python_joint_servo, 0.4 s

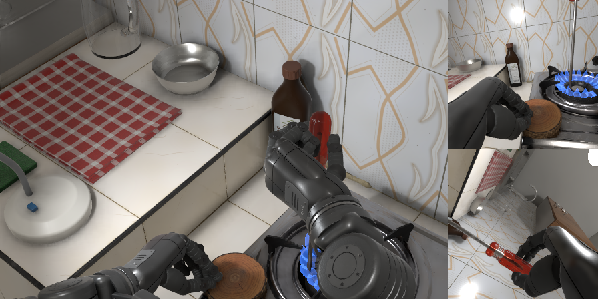R joints 85 4 -58 41 -67 22 41, 787 54 273, 98 21 -3, -21 98 1, 17, tips 16 31 124, 24 63 126, 7 63 126, -10 43 56, -22 41 51. L joints 61 38 -65 85 14 -39 91, 690 167 31, 49 -42 -76, -87 -32 -38, 0, tips 14 -42 123, 22 -51 126, 4 -50 125, -13 -51 122, -28 -53 109. Torso joints 265. Base. Camera 250 -223 812, 58 45 -67, 57 -82 -6
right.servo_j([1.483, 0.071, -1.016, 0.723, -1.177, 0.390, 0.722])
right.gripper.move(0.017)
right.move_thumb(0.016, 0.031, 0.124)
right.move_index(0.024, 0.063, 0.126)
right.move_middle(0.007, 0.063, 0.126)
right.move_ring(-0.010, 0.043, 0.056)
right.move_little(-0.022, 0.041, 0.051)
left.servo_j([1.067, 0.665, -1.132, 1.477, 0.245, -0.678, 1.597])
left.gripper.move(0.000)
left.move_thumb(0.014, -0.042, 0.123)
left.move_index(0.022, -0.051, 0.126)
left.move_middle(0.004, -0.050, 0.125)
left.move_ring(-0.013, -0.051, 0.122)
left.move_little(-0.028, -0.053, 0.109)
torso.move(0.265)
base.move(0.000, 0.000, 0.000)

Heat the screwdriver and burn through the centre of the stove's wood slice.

right.servo_j([1.484, 0.070, -1.014, 0.720, -1.176, 0.391, 0.720])
right.gripper.move(0.002)
right.move_thumb(0.018, 0.055, 0.115)
right.move_index(0.022, 0.050, 0.121)
right.move_middle(0.005, 0.052, 0.121)
left.servo_j([1.064, 0.662, -1.134, 1.471, 0.246, -0.676, 1.598])
left.move_thumb(0.014, -0.044, 0.123)
left.move_index(0.022, -0.049, 0.125)
